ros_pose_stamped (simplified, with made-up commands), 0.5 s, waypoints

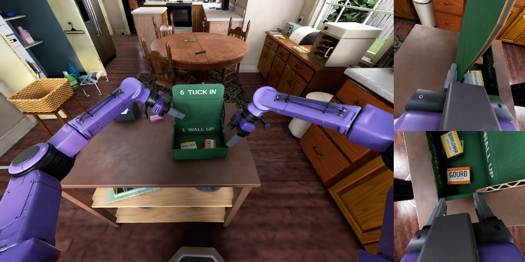R 552 -121 883, -3 45 -89, 100 6 0, 66. L 627 84 946, 6 -82 -57, -100 -5 -3, 16. Base. Head 2 46. Camera 126 2 1352, 70 2 -71, 3 -100 0
right_pose: {position: {x: 0.5524, y: -0.1210, z: 0.8830}, orientation: {x: -0.665, y: -0.709, z: -0.159, w: 0.172}}
right_gripper: {position: 0.0659}
left_pose: {position: {x: 0.6266, y: 0.0838, z: 0.9455}, orientation: {x: 0.639, y: -0.615, z: 0.343, w: 0.310}}
left_gripper: {position: 0.0155}
base: {forward: 0.0000, left: 0.0000, turn_left: 0.000}
head: {pan: 0.031, tilt: 0.799}

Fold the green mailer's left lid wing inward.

right_pose: {position: {x: 0.5527, y: -0.1198, z: 0.8646}, orientation: {x: -0.668, y: -0.709, z: -0.153, w: 0.165}}
right_gripper: {position: 0.0662}
left_pose: {position: {x: 0.6308, y: 0.0795, z: 0.9423}, orientation: {x: 0.616, y: -0.634, z: 0.385, w: 0.266}}
left_gripper: {position: 0.0075}
